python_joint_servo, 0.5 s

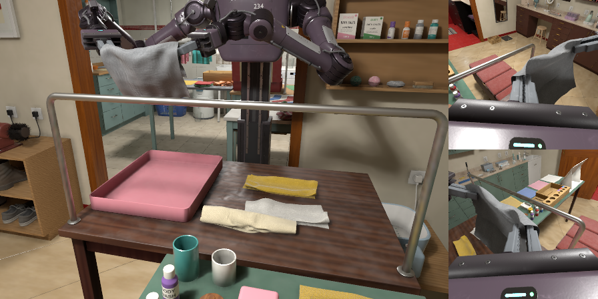R joints 7 57 24 100 -70 16 52, 548 -345 466, 65 67 -35, 72 -70 -1, 11. L joints 49 19 -52 109 -35 -43 69, 556 -138 465, 65 -68 -35, -72 -69 1, 2. Torso joints 890. Base. Camera 1380 200 510, -91 -22 -35, -24 97 0
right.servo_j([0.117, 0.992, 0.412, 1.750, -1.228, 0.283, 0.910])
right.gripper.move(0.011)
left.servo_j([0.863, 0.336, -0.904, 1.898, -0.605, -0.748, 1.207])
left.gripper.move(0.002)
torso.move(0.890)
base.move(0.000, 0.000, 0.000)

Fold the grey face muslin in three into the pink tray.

right.servo_j([-0.243, 1.088, 0.586, 1.815, -1.212, 0.473, 0.978])
right.gripper.move(0.006)
left.servo_j([0.735, 0.384, -0.873, 2.032, -0.745, -0.720, 1.383])
torso.move(0.889)
